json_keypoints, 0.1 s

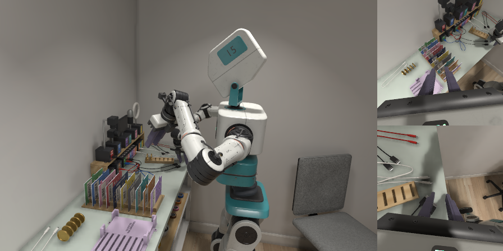R 349 -370 32, -13 -45 -88, -96 28 0, 35. L 408 212 370, 47 -33 -82, -57 -82 0, 30. Base. Camera 128 1218 767, 12 -95 -29, -99 -14 5
{"right": {"points": [365.0, -315.1, 137.3, 375.9, -377.4, 31.7, 322.8, -361.7, 31.4]}, "left": {"points": [351.7, 251.7, 467.9, 394.0, 191.9, 369.6, 422.6, 233.0, 369.7]}, "base": [0.0, 0.0, 0.000]}

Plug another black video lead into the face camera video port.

{"right": {"points": [366.3, -315.4, 133.3, 376.0, -377.4, 27.3, 322.9, -361.7, 27.8]}, "base": [0.2, 0.0, 0.000]}
